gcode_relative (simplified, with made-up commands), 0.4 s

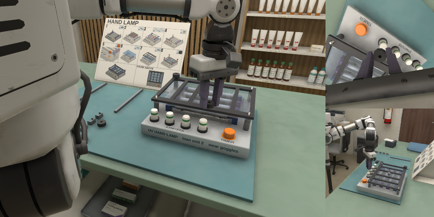R 659 -114 139, -1 1 -100, -72 69 1, 27. Base. Camera 145 -184 394, 82 32 -48, 36 -93 1

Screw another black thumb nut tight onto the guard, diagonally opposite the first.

G91 G1 X31.9 Y-70.0 Z11.5 A0.0 B0.0 C24.0 S21.2
